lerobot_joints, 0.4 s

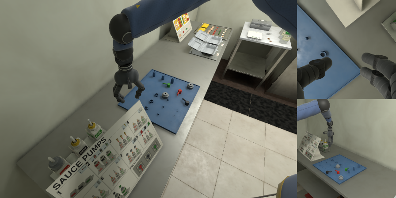R joints 115 31 -126 96 -67 19 107, 827 -223 188, 0 0 -100, 71 70 0, 56, tips 0 -40 176, 15 38 178, -15 38 178. Torso joints 720. Base. Camera 479 161 729, 35 -58 -74, -85 -52 1
{"j1.pos": 115.0, "j2.pos": 31.4, "j3.pos": -125.5, "j4.pos": 95.5, "j5.pos": -66.6, "j6.pos": 18.5, "j7.pos": 106.9, "grip.pos": 36, "thumb_x.pos": 0.0, "thumb_y.pos": -39.7, "thumb_z.pos": 176.5, "index_x.pos": 15.2, "index_y.pos": 38.5, "index_z.pos": 178.1, "middle_x.pos": -15.2, "middle_y.pos": 38.2, "middle_z.pos": 177.9, "t1.pos": 720.5, "forward.pos": 0.0, "left.pos": 0.0, "turn_left.pos": 0.0}

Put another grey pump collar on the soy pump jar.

{"j1.pos": 117.0, "j2.pos": 40.4, "j3.pos": -131.6, "j4.pos": 100.7, "j5.pos": -64.1, "j6.pos": 15.0, "j7.pos": 85.3, "grip.pos": 37, "thumb_x.pos": 0.0, "thumb_y.pos": -39.7, "thumb_z.pos": 176.4, "index_x.pos": 15.2, "index_y.pos": 38.2, "index_z.pos": 178.2, "middle_x.pos": -15.2, "middle_y.pos": 37.5, "middle_z.pos": 177.9, "t1.pos": 720.8, "forward.pos": 0.0, "left.pos": 0.0, "turn_left.pos": 0.0}
